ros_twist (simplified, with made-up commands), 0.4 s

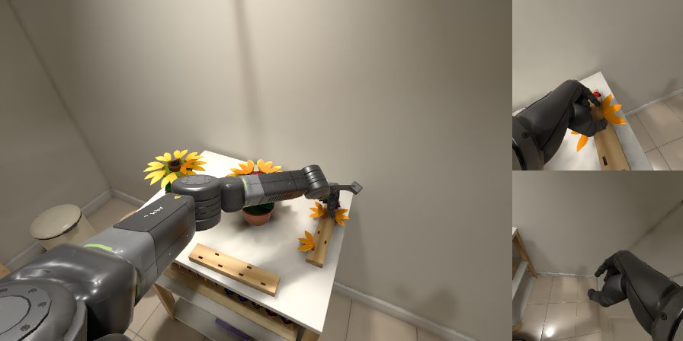R 478 -332 1096, 7 20 -98, 94 -33 0, 17, tips 15 25 125, 15 69 126, 7 44 74, -10 41 66, -21 39 59. L 653 80 863, 2 -29 -96, -100 -7 0, 17, tips 15 -25 124, 15 -69 126, 6 -44 74, -10 -40 66, -22 -39 60. Base. Head 30 39. Camera 69 41 1465, 67 39 -63, 50 -87 0

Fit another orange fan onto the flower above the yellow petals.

right_twist: {linear: {x: 0.000, y: 0.000, z: 0.000}, angular: {x: 0.00, y: 0.00, z: 0.00}}
right_gripper: {position: 0.017}
right_thumb: {thumb_x: 0.000, thumb_y: 0.000, thumb_z: 0.000}
right_index: {index_x: 0.000, index_y: 0.000, index_z: 0.000}
right_middle: {middle_x: 0.000, middle_y: 0.000, middle_z: 0.000}
right_ring: {ring_x: 0.000, ring_y: 0.000, ring_z: 0.000}
right_little: {little_x: 0.000, little_y: 0.000, little_z: 0.000}
left_twist: {linear: {x: -0.001, y: 0.002, z: -0.042}, angular: {x: 0.00, y: 0.00, z: 0.00}}
left_gripper: {position: 0.017}
left_thumb: {thumb_x: 0.000, thumb_y: 0.000, thumb_z: 0.000}
left_index: {index_x: 0.000, index_y: 0.000, index_z: 0.000}
left_middle: {middle_x: 0.000, middle_y: 0.000, middle_z: 0.000}
left_ring: {ring_x: 0.000, ring_y: 0.000, ring_z: 0.000}
left_little: {little_x: 0.000, little_y: 0.000, little_z: 0.000}
cmd_vel: {linear: {x: 0.000, y: 0.000}, angular: {z: 0.000}}
head: {pan: 0.00, tilt: 0.00}
